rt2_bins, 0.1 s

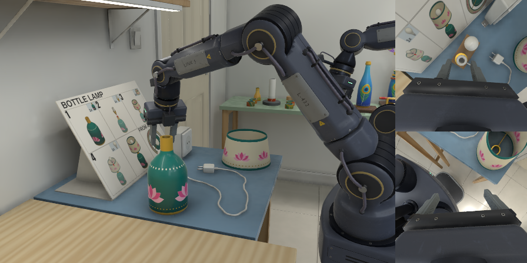R 247 -126 195, 21 29 -93, 79 -61 0, 110. L 613 204 136, 30 -20 -93, -55 -84 0, 46. Camera -24 948 440, 54 -79 -28, -83 -56 -1

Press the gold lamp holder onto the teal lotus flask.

0 128 128 128 128 128 128 0 129 127 121 128 128 128 148
